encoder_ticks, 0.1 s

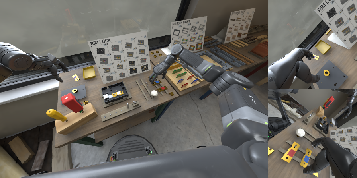R joints 73 42 -71 64 111 -86 -88, 518 -246 52, -1 0 -100, -27 96 1, 87, tips 15 -4 124, 24 98 126, 6 98 125, -10 40 66, -22 39 60. L joints 80 69 -71 106 64 -68 39, 522 350 170, 0 0 -100, -100 -1 0, 64, tips 15 -7 125, 23 -87 126, 6 -86 126, -10 -41 65, -22 -39 60. Torso joints 257. Base. Head -7 51. Camera 103 -9 556, 57 -8 -82, -13 -99 1
2874,2526,1245,2778,3313,1073,1044,87,15,-4,124,24,98,126,6,98,125,-10,40,66,-22,39,60,2959,2837,1244,3258,2781,1276,2494,64,15,-7,125,23,-87,126,6,-86,126,-10,-41,65,-22,-39,60,257,0,0,2048,1963,2625

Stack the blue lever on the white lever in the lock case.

2869,2524,1245,2776,3311,1077,1040,87,15,-5,124,24,97,126,6,98,125,-10,40,66,-21,39,60,2959,2837,1244,3258,2781,1276,2494,64,15,-7,125,23,-87,126,6,-86,126,-10,-41,66,-21,-39,59,257,0,0,2048,1965,2625
